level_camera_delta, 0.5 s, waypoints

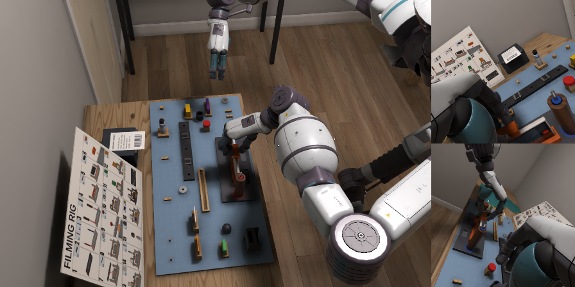R 25 982 1066, -4 98 -21, -16 -21 -96, 32, tips 21 31 154, 33 84 155, 9 84 154. L 79 1046 779, -9 100 -2, 99 9 12, 16, tips 21 -39 153, 34 -75 155, 9 -76 154. Base. Camera 1167, 1 79 61, 100 -1 0

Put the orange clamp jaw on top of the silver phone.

R500500500500500500501t500499500m500499500 L502508500500498498485t501490497i499506498m500504499 B500500500
